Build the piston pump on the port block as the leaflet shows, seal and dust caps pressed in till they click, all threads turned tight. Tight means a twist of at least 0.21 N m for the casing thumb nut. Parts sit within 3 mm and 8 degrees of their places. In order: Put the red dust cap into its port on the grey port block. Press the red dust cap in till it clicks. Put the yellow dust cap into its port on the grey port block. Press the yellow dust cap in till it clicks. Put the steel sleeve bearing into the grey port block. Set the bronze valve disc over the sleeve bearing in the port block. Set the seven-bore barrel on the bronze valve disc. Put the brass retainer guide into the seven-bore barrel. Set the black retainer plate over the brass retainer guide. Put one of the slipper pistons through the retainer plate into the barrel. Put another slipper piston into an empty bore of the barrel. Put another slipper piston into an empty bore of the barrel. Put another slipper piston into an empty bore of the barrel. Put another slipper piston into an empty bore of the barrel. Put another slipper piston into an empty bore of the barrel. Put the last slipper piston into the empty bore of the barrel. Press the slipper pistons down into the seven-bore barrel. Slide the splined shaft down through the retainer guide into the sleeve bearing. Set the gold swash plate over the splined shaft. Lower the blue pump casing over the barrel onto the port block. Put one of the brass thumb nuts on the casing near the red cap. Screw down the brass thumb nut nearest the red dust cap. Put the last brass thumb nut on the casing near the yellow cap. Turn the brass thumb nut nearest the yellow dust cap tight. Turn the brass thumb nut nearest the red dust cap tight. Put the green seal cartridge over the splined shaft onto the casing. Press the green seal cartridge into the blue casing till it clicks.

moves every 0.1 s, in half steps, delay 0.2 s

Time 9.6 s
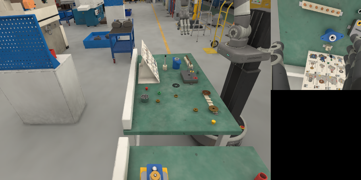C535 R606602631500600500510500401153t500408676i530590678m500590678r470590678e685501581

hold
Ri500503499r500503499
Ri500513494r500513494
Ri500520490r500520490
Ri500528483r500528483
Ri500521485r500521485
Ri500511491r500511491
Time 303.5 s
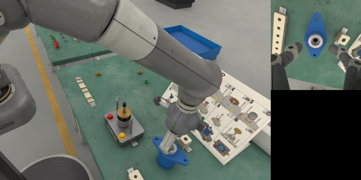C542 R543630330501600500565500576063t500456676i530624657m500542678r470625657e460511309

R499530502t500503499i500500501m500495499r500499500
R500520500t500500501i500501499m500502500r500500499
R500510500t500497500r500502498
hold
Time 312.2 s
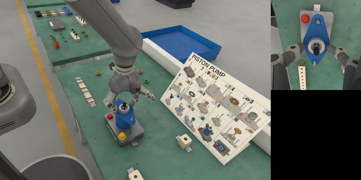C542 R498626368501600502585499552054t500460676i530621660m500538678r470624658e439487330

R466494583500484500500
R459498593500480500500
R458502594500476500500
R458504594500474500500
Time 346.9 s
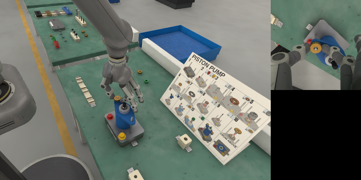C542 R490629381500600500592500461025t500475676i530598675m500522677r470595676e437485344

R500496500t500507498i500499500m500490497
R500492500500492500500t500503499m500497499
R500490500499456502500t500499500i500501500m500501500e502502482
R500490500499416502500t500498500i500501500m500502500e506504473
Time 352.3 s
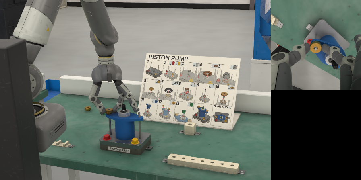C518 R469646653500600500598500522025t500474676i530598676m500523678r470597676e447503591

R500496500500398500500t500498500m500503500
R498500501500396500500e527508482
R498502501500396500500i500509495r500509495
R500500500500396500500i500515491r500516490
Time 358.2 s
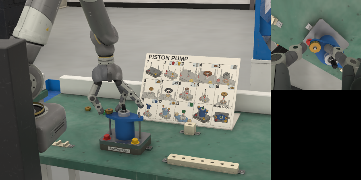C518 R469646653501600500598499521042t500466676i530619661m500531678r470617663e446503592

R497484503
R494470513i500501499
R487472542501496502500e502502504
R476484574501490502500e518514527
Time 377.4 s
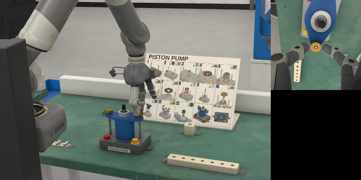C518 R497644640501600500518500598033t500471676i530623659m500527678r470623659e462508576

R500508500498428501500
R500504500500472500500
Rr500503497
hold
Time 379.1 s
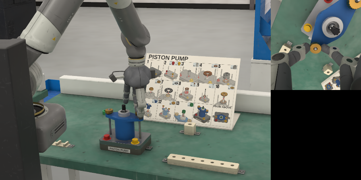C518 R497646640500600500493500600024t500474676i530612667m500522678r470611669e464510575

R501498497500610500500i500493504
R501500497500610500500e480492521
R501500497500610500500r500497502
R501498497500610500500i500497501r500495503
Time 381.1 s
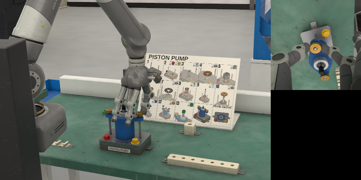C518 R497646640500600500433500426024t500474676i530595677m500522678r470600675e445504598

R499496498t500509497m500487495r500499500
R499492498500492500500t500504499m500494498
R500492500500456500500t500499500m500501500r500501500
R500490500500416500500t500499500m500502500r500501500
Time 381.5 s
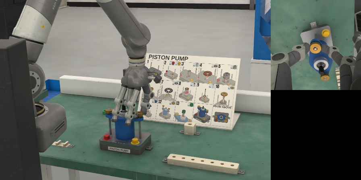C518 R497646640500600500433500426024t500474676i530595677m500522678r470599675e445504597

R500492500500396500500t500497500m500503500
R500496500500390500500e516500476
R502500499500388500500m500502500
R502500499500390500500t500500499i500512493m500502500r500510494
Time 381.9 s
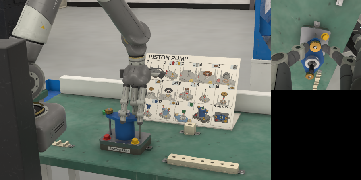C518 R497645640500600500481500402029t500472676i530595677m500524678r470600675e446503595

R500500500500390500500i500517491r500517489
R500500500500390500500i500523486r500518488e519504477
R500500500500390500500i500516489r500512491
R500500500500390500500i500510492r500509492
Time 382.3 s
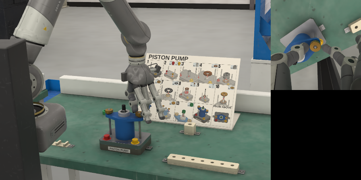C518 R497645640500600500561500421032t500471676i530604672m500526678r470608670e450504590

R501500502500392500500i500505496
R501500502498390501500i500505496r500503497e523508476
R500500500498390501500i500505496r500506495
R500500500500392500500i500503497
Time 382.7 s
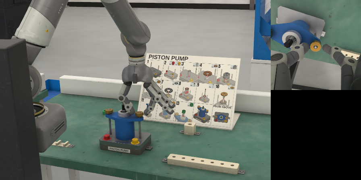C518 R497645640501600500600499493032t500471675i530619662m500527678r470618662e454505586

R498500501500390500500r500508493
R498500501500390500500r500503497e526510474
R500500500498390501500i500501499
R502500499498390501500
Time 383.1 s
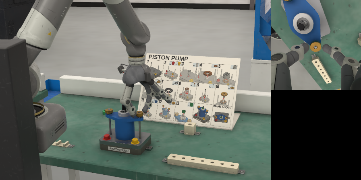C518 R497645640501600500571499570032t500471675i530624658m500527678r470624658e458506581

R498502501500390500500
R498506501500390500500e528518474
R499510498498396501500
R502508499498434501500
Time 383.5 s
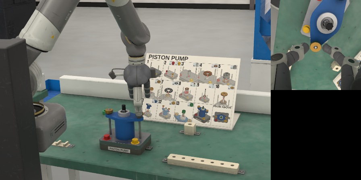C518 R497645640501600500495500600032t500471675i530624657m500527678r470624657e463509575

R500502500500476500500
hold
hold
Rt500502501m500496500
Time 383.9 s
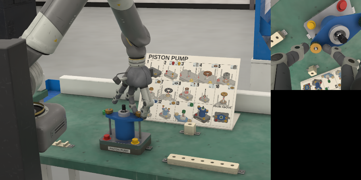C518 R497646640500600500446500584032t500471675i530624657m500527678r470624657e467511572

Rt500504501m500494500
hold
R500500500t500505500m500499500
Rt500503499m500495498
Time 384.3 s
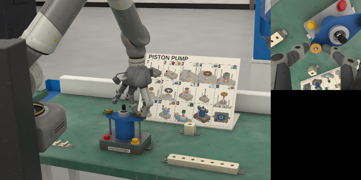C518 R497646640500600500447500585029t500472676i530624657m500524679r470624657e467511572

Rt500506498i500495504m500489496r500496504
Rt500509496i500493506m500483494r500493506
Ri500492506r500493506
R500500500500504500500t500510497i500492506r500492506
R500500500500540500500i500492506m500484494r500492506
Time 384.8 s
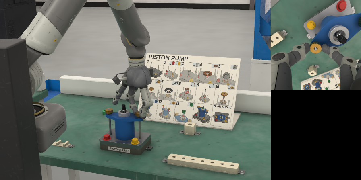C518 R497646640500600500447500585025t500475676i530619661m500522678r470620661e467511572

R500500500500582500500i500492505r500492506
R500500500500602500500i500492505r500492505e480488521
R500500500500608500500i500492505r500492505
R502500499500612500500i500492505m500484495r500494504
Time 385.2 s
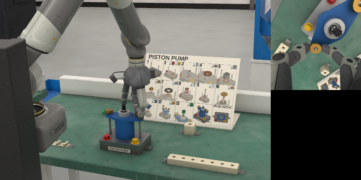C518 R497646640500600500485500599024t500475676i530609668m500522678r470611668e465510575

R502500499500610500500i500492505r500493504
R502500499502610499500i500492504r500496502
R501500497502610499500e482492518
R501500497500610500500r500498501
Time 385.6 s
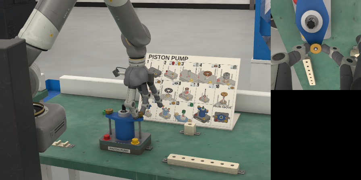C518 R497646640500600500564500577024t500475676i530600674m500522678r470602673e460508580

R501500497500610500500i500497501r500497501
R499500498500610500500
R499500498500610500500r500497501e482494520
R499500498500610500500r500496501
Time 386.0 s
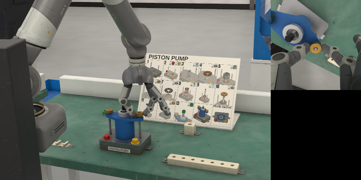C518 R497646640500600500600500503024t500475676i530595676m500522678r470599675e456506585

R499500498500610500500
R499500498500610500500
R499500498500610500500e483498516
R499500498500610500500
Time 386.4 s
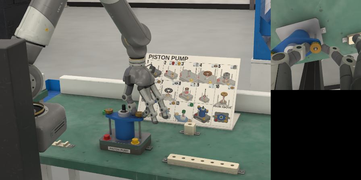C518 R497646640500600500569500427024t500475676i530594676m500522678r470594676e452505590

R497500499500612500500
R497500499500610500500
R497500499500610500500e486498519
R497500499500608500500
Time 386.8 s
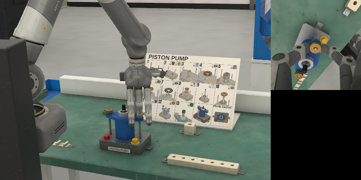C518 R497646640500600500491500400024t500474676i530594676m500522678r470594676e448504594

R497500499500572500500
R498500501499526498500
R500500500500504500500
hold
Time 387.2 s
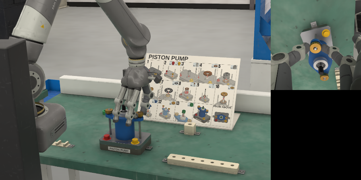C518 R497646640500600500433501426024t500474676i530594676m500522678r470594676e445504598

hold
R499496498t500509497m500487496
R499494498500492500500t500504499m500495499
R500492500499456498500t500499500m500501500
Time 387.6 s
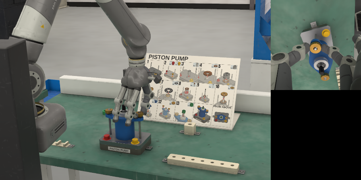C518 R497646640500600500433500426024t500474676i530594676m500522678r470594676e445504598

R500490500499416498500t500498500m500502500
R499492498500396500500t500497499m500503499e516498476
R500498500498390501500t500497499m500503499e520502475
R502500499498388501500i500502499m500503500r500502499
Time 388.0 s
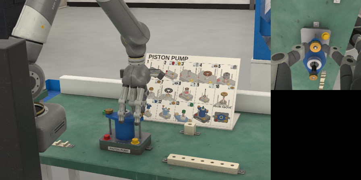C518 R497645640501600500471500404029t500472676i530594676m500524679r470594676e445504596

R500500500500390500500t500499500i500509496r500509496
R501500502500390500500i500519490m500501500r500519490
R500500500500390500500t500501500i500520488r500517490
R501500502500390500500i500516489r500516490e523504476
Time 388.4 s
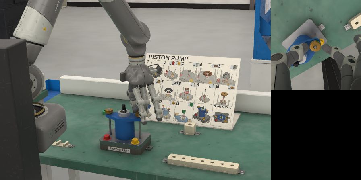C518 R497645640501600500552499415034t500470676i530600674m500527678r470599674e449504591

R500500500498390501500i500512490r500512491
R502500499498390501500i500509493r500510492
R501500502501390502500
R498500501501390502500r500504497
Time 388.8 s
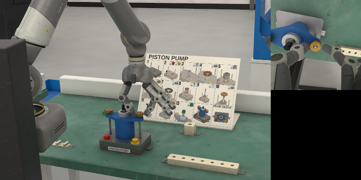C518 R497645640501600500598499482033t500471676i530620661m500527678r470619661e453505587

R500500500500390500500e523508476
R500500500500390500500
R500500500500392500500i500500499
R498500501498390501500
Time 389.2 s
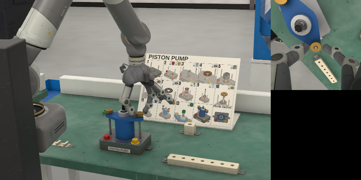C518 R497645640500600500578499562033t500471676i530624657m500527678r470625657e457506582

R498500501498390501500i500501499e524512475
R500502500500390500500
R499506498500390500500
R500510500500396500500e530518477
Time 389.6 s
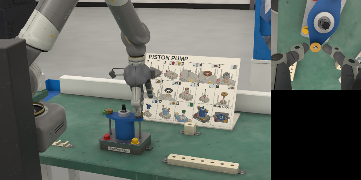C518 R497645640500600500506500600033t500471676i530625657m500527678r470625657e462508577

R500508500500434500500e523514482
R500502500500476500500
hold
R498500501
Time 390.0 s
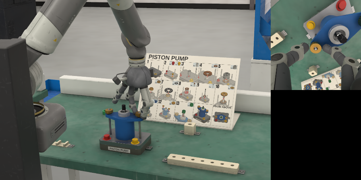C518 R497646640500600500447500585033t500471676i530625657m500527678r470625657e467511573

Rt500503500m500496500
Rt500505500m500495500
Rm500495500
Rt500504500m500499500
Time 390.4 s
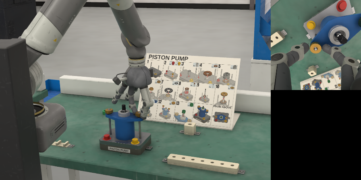C518 R497646640500600500446500584030t500472676i530625657m500525678r470625657e467511572

Rt500502499i500499501m500495498
Rt500506498i500493506m500489496r500496503
R500500500500506500500t500509497m500484495r500492507
R500500500500540500500i500492506m500485495r500492506
R500500500500582500500t500509497i500492506r500492506
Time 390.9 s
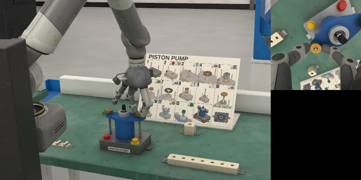C518 R497646640500600500447500585025t500474676i530621660m500523678r470622659e467511572

R500500500500602500500i500492506r500492506
R500498500500608500500i500492505r500492505e479488522
R502498499500612500500i500492505r500492505
R502500499500610500500i500492505r500492505
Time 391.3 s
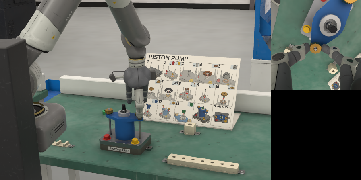C518 R497646640500600500506500600025t500475675i530612667m500522678r470612667e464509577

R500498500500610500500i500492505r500492505
R501498497502610499500i500492505r500492504
R501500497502610499500e482492518
R499500498500610500500
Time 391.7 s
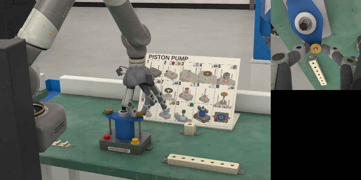C518 R497647640500600500579500561024t500475675i530602673m500522678r470602673e459507582

R501500497500610500500i500499500r500496502
R499498498500610500500
R499498498500610500500e482496518
R499500498500610500500t500509497i500498501
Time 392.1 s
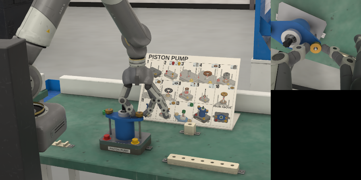C518 R497646640500600500598500482024t500475675i530598675m500522678r470597676e455505587

R499498498499610498500
R499498498499610498500
R499500498500610500500e484498515
R497500499500610500500
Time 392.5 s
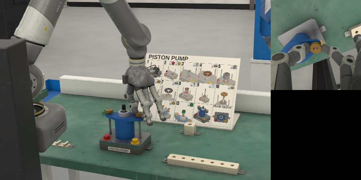C518 R497647640500600500552500415024t500474675i530596676m500522678r470595677e450505592

R497498499500610500500
R497498499500610500500
R497498499500608500500
R497498499499574498500e491498510
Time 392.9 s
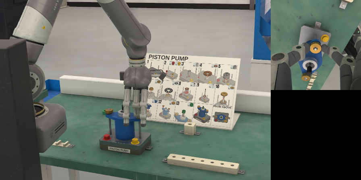C518 R497647640500600500471500404024t500474675i530596676m500522678r470595677e447504596

R498498501499528498500
R500498500500504500500
hold
Rt500509497i500499500m500489496
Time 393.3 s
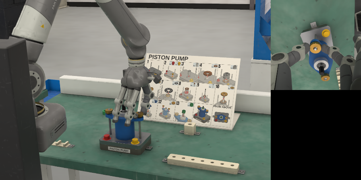C518 R497647640501600500433500426025t500474676i530596676m500522678r470595677e444504598

R499496498t500504499m500495499
R499492498500496500500t500499500i500501500m500501500
R499490498500464500500t500498500i500501500m500502500
R500490500500422500500t500497500m500503500
R500496500500398500500
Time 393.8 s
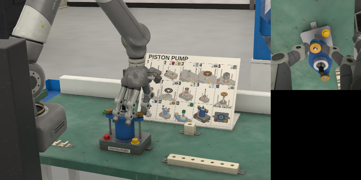C518 R497646640500600500434500425026t500473676i530595676m500522678r470595677e444504598

R500500500500390500500t500499500i500502499m500502500r500502499
R500500500500390500500i500515492m500502500r500516491
R500500500500390500500i500517490r500519489e519502477
R502500499500390500500i500514491r500519488
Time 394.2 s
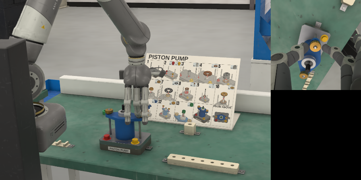C518 R497645640500600500498500400032t500471676i530596676m500525678r470595677e446503595

R502500499500390500500i500513489r500515489
R501500502498390501500i500515488r500511491
R499500503498390501500r500507494e520506479
R500500500500390500500i500508493r500504497
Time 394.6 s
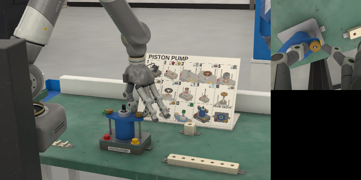C518 R497645640501600500573500432033t500471676i530611668m500527678r470617663e450504590

R499500498500390500500i500503497
R500498500500390500500
R499500503498390501500i500501499e524508475
R500500500498390501500
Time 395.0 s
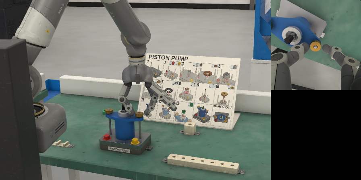C518 R497645640501600500599499510033t500471676i530623658m500527678r470625657e454505586

R500500500501390502500
R498500501501392502500r500500499
R500500500500392500500
R500500500499390498500r500501499e524512475
